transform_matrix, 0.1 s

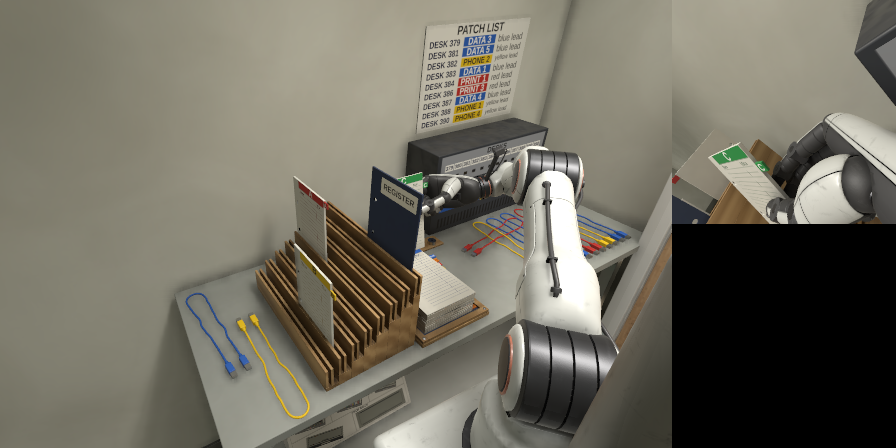R 620 -213 189, -32 93 -17, 95 31 -8, 4, tips 21 52 177, 34 80 178, 9 76 179, -14 57 94, -30 55 84. Base. Camera -100 373 705, 76 -37 -53, -44 -90 -1
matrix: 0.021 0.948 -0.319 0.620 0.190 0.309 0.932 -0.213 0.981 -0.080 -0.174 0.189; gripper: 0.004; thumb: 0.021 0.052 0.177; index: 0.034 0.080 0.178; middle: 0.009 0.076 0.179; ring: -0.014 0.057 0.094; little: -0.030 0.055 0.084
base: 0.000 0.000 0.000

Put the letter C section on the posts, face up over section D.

matrix: 0.037 0.947 -0.318 0.619 0.194 0.305 0.932 -0.215 0.980 -0.096 -0.172 0.192; gripper: 0.000; thumb: 0.023 0.077 0.169; index: 0.031 0.068 0.175; middle: 0.008 0.069 0.173; ring: -0.014 0.058 0.090; little: -0.029 0.056 0.081
